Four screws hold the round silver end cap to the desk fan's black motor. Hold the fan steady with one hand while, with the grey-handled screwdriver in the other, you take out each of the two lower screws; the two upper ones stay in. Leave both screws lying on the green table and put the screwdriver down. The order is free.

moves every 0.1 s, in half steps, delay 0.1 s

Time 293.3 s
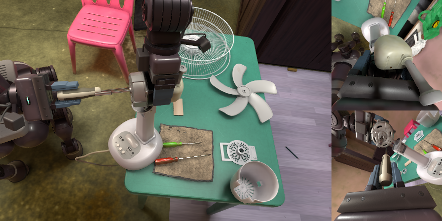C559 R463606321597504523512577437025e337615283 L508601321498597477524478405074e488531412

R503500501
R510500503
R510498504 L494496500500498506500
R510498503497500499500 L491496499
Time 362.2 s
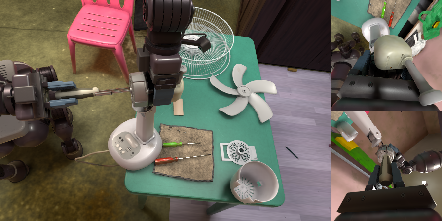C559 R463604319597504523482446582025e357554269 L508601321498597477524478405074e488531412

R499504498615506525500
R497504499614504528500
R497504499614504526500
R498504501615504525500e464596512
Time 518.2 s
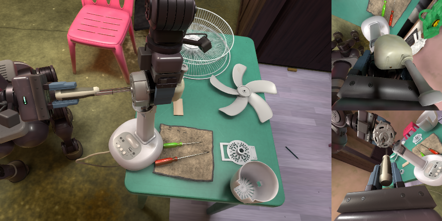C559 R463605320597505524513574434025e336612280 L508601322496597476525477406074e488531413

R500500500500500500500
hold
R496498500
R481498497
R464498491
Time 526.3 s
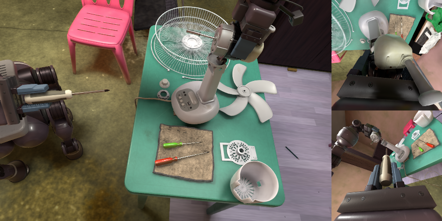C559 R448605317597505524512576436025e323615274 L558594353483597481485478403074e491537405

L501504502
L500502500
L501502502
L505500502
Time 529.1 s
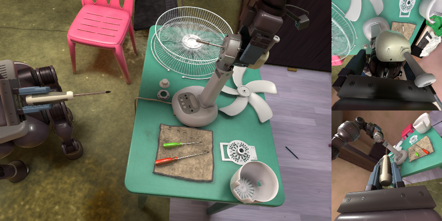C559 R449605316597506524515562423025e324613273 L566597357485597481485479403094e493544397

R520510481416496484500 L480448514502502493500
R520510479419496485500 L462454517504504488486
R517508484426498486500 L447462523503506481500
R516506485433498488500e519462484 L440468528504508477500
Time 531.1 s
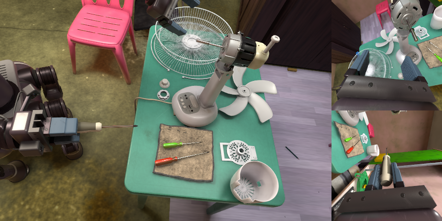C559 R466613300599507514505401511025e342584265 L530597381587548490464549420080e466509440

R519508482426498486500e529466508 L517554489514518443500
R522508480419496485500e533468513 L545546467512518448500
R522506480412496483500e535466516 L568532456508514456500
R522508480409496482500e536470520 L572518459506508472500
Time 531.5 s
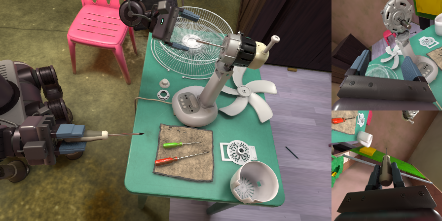C559 R470615297599504513495422562025e348577266 L536607377597513481477567429080e480524430

R522510480410496484500e535474523 L561506469505504485500
R520508481414498485500e532480522 L549496478
R517506484423498485500 L537496485
R515506488442498489500 L522498491500500500500
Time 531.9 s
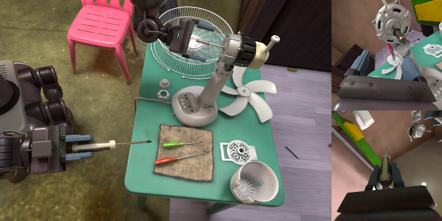C559 R474617293599500514486475596025e355571270 L548608371598503479482571431080e485533423

R511504489461498494500 L509500496
R505500496481500497500
L501498502
R498500501500500500500
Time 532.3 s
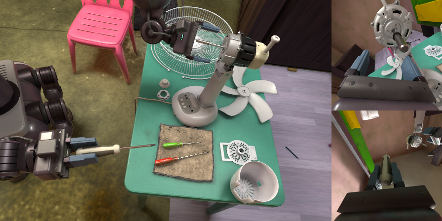C559 R476618291599499515485500599025e359570273 L550609371598503478482571431080e486534422

hold
R500500500
hold
L502502499
hold
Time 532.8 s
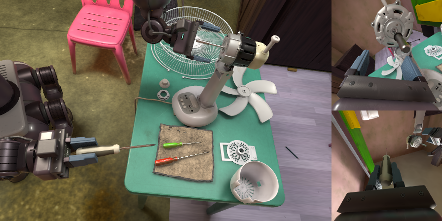C559 R476618291599500515485500599025e359570273 L550608371598503478482571431080e486534422

L502502499
hold
hold
L502502499499498498460
L504506499499498496460
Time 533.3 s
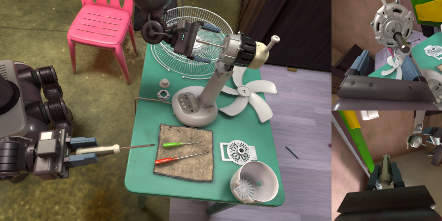C559 R476618291599500515485500599025e358570273 L551609371598503479482571431080e486534422

L509506496499498496460
L514502497
L518500497500500500460
L520500496500500500460
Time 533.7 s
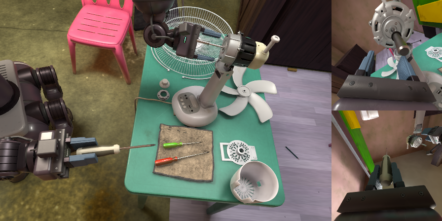C559 R476618291599500515485500599025e358570273 L553610370598501480485570431051e487536421

L522500496500500500472
L519500494
L515498494
L510496494
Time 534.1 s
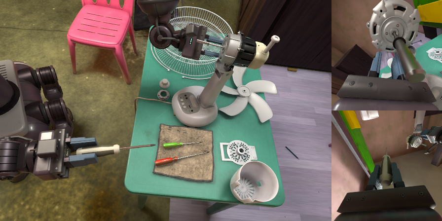C559 R476618291599500515485500599025e358570273 L557610369598501480485570431020e487537420

L507496495
L503496497
L501498497
hold
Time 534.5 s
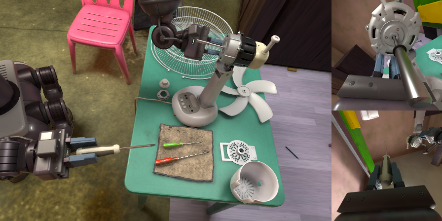C559 R476618291599500515485500599025e358570273 L559609368598501480485570431016e488537419

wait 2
L500498500500500500484
hold
L500500500
hold
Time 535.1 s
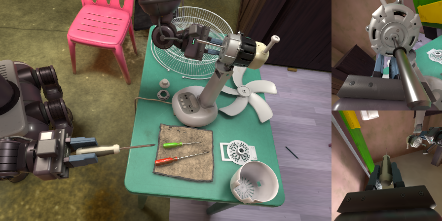C559 R476618291599500515485500599025e358570273 L559609368598501480485570431012e488537419

hold
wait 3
L498500501
L496500501
L494500502
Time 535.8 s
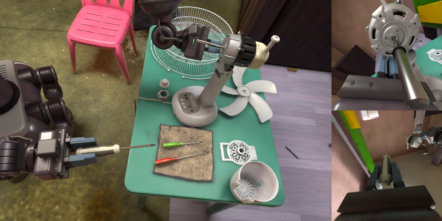C559 R476618291599500515485500599025e358570273 L558609368598501480485570431004e488537419

L494500500
L494500500
L494498500
L494498502
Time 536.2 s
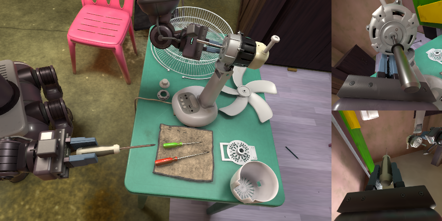C559 R476618291599500515485500599025e358570273 L557609368598501480485570431004e487537419

hold
hold
hold
L477502507
L450508515504500500500
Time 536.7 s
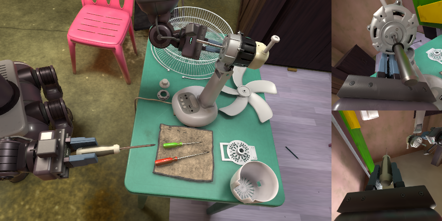C559 R476618291599500515485500599025e358570273 L556609368598501480485570431004e487536420

L429524526519502499500
L419542530537504496500
L412554516553506494500
L408554489562508493500
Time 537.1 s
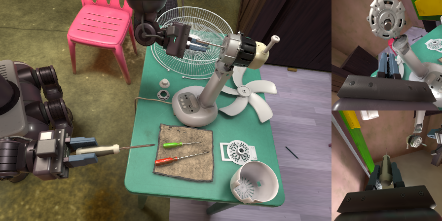C559 R476618291599500515485500599025e358570273 L543613373598503479484579441004e486536422

L410550458566508493500
L417544436566506493500e520546453
L420540424564506494500
L420538422564506492500
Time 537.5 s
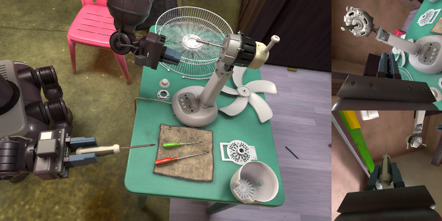C559 R476618291599500515485500599025e358570273 L525624366597509477487598483004e489543417

L419540427564508494500
L422540428566508493500
L434546438570508492500e509556419
L450552451574508492500e504550419
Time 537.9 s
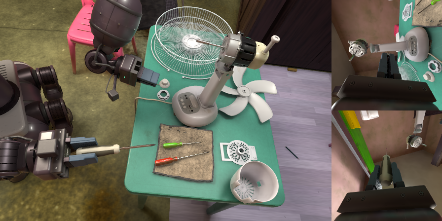C559 R476618291599500515485500599025e358570273 L508632351596516478491595530004e493555403

L473556470574508492500e499542432
L490560487574508492500e497536443
L503562497574508492500
L508564499577508493500
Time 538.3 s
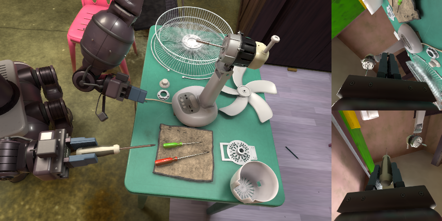C559 R476618291599500515485500599025e358570273 L501643344596521482499567574004e493564388

L509562501577506493500
L510564503572506493500
L513572501556506495500
L517578500540504497500e481550458
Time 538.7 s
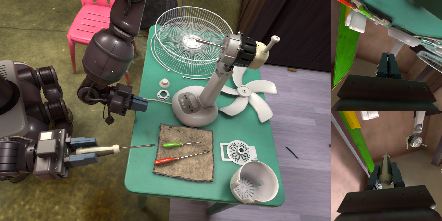C559 R476618291599500515485500599025e358570273 L503657344597523490506519598004e491572379

L515568500521502498500
L511550500
L507532502
L502520499
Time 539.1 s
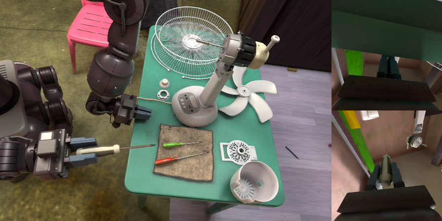C559 R476618291599500515485500599025e358570273 L507670344597523492508500600004e488582372

L500510500
hold
hold
L500504500
L500506500
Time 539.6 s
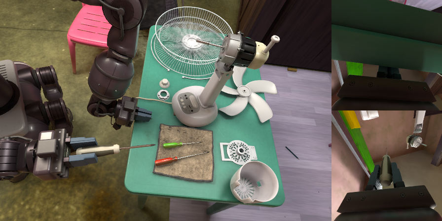C559 R476618291599500515485500599025e358570273 L507673344597523492508500600004e487584372

L500508500
L500510500
hold
hold
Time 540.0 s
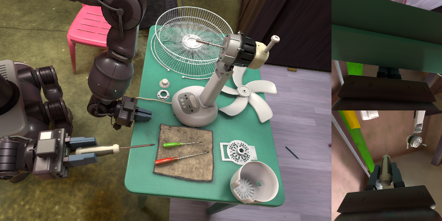C559 R476618291599500515485500599025e358570273 L507673344597522492508500600004e486584372

L500506500
L500502500501500504512
hold
hold
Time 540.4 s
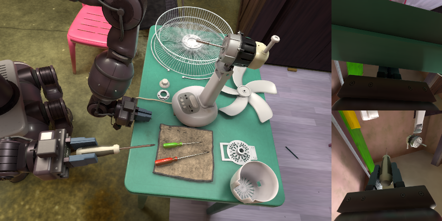C559 R476618291599500515485500599025e358571273 L507673344597523492508500600004e487584372

hold
L500498494
L494476496
L488446498503502501540
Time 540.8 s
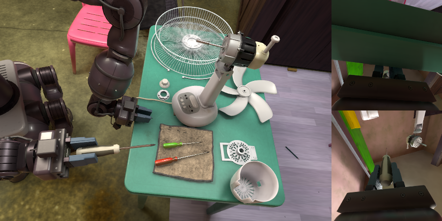C559 R476618291599500515485500599025e358570273 L507673344597523493508500600016e487584372

L487420501518504497540
L488408503538506493540e518426497
L494416502558508490535e511430485
L500426500573508488500e506438478
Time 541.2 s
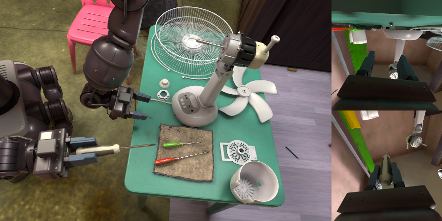C559 R476618291599500515485500599025e358570273 L504656344597522493511481598056e490572373

L503434501579510488500e504446483
L503436501581510487500e504456500
L512436502578510486500e507460519
L523436504578510486500e509460533
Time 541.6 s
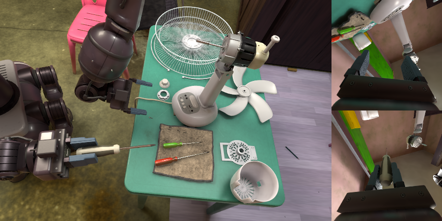C559 R476618291599500515485500599025e359570273 L504642344599516497513431571080e492560371

L538440504579512488500e509462550
L551440503579512488500e508460557
L561442506581512487500e505458556
L565442506581512487500e502460559
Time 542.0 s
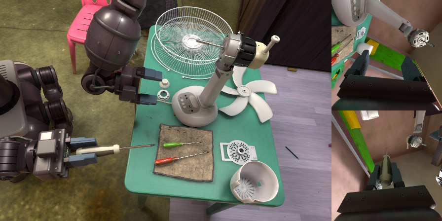C559 R476618291599500515485500599025e358570273 L513630345599510497510403522080e493552380

L567442506579510488500e500462565
L568442508579510488500
L571442506579512488500
L575446505577512487500
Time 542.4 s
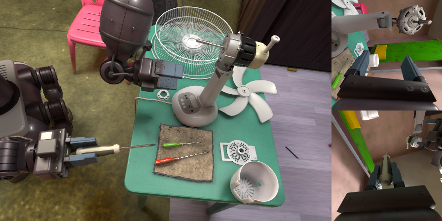C559 R476618291599500515485500599025e358570273 L527617347600504493501406465080e493543392

L573456505563510490500
L569468507545506493500
L557480503525504497500
L544492502
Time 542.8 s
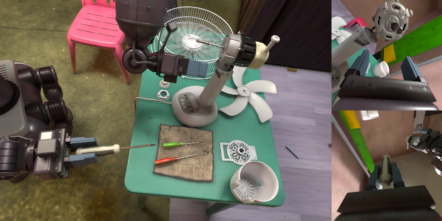C559 R476618291599500515485500599025e358570273 L542609348599501488493428431080e492536399

L526496500502500499500
L511498500
L502500499
hold
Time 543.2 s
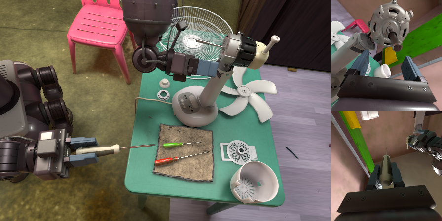C559 R476618291599500515485500599025e358570273 L547608348599501488492429430080e492535400

hold
L505504502501500502460
L508508503501498502460
L512508502501498502460
L514504499500500500500
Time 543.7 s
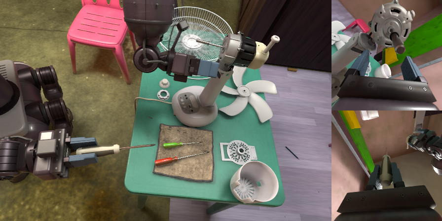C559 R476618291599500515485500599025e358570273 L548609348599502488493429430080e492536399

L519500499
L521500498500500500460
L520502496500500500462
L521500498
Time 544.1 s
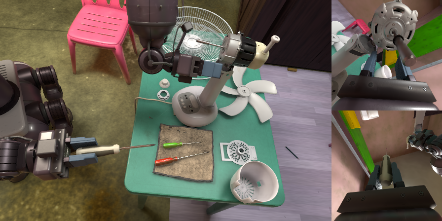C559 R476618291599500515485500599025e358570273 L551610348599502489493429430040e492536398

L517500500
L512496502
L507496502
L505496502
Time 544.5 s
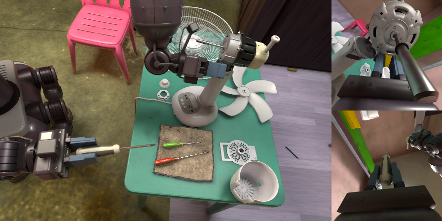C559 R476618291599500515485500599025e358570273 L555610348599502489493429430016e492537398

hold
hold
hold
L500500500500500500484
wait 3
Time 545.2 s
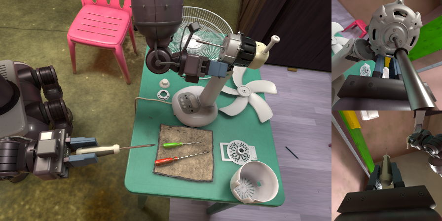C559 R476618291599500515485500599025e358570273 L555609348599502489493429430016e492536398

hold
hold
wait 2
L498500501
L496500501
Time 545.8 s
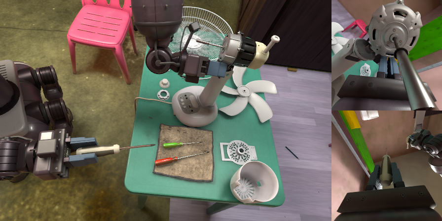C559 R476618291599500515485500599025e358570273 L555609348599502489493429430004e492536398

L494500502
L494500500
L492498501
L492498501
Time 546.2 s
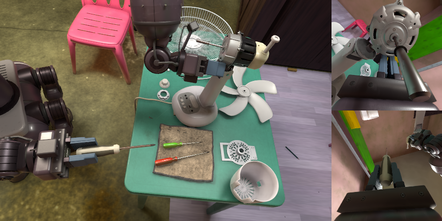C559 R476618291599500515485500599025e358570273 L554609348599502489493429430004e492536399

hold
hold
hold
L473502502
L444508501494498500500
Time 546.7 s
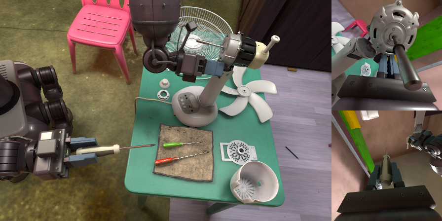C559 R476618291599500515485500599025e358570273 L553609348599502488493429430004e492536399

L419526496477496503500e503508481
L407544488457494506500e507524463
L402556481441492508500e509542451
L402558476431490510500
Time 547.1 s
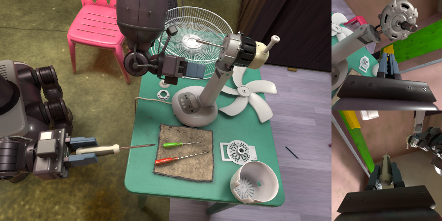C559 R476618291599500515485500599025e359570274 L538614347599503490496419442004e492538396

L405554471425490512500
L409548467423490511500
L412548468421488512500
L414550468421488512500
